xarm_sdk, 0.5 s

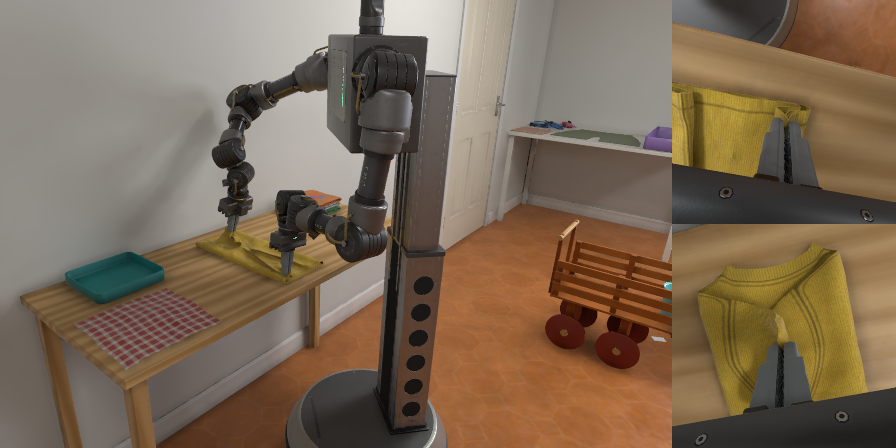R 436 -293 67, 19 -22 -96, -75 -66 0, 3. L 273 -13 35, 9 8 -99, 75 65 12, 3. Base. Camera 377 1306 692, -18 -92 -36, -98 18 3
right.set_servo_cartesian([436.1, -292.5, 67.5, 179.9, -16.9, -48.6])
right.set_gripper_position(26)
left.set_servo_cartesian([273.4, -13.2, 35.4, 173.1, -0.1, 131.1])
left.set_gripper_position(23)
base.move(0.0, 0.0, 0.0)

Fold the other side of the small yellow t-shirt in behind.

right.set_servo_cartesian([432.4, -295.9, 58.1, 180.1, -17.7, -48.7])
right.set_gripper_position(6)
left.set_servo_cartesian([271.5, -13.9, 32.3, 172.6, -0.2, 131.1])
left.set_gripper_position(0)
